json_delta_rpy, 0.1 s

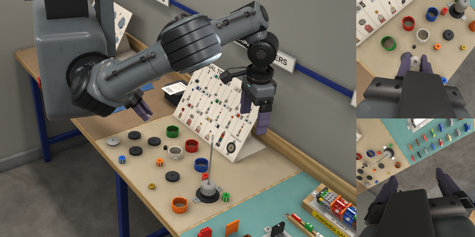R 446 -295 488, 0 0 -100, 0 -100 0, 94. L 284 296 149, 55 -40 -74, -59 -81 0, 25. Base. Camera -47 -1212 1160, 24 80 -55, 96 -28 3

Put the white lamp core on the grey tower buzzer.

{"left": {"position": {"x": 8.0, "y": -19.4, "z": 11.2}, "grip": 0.22}}
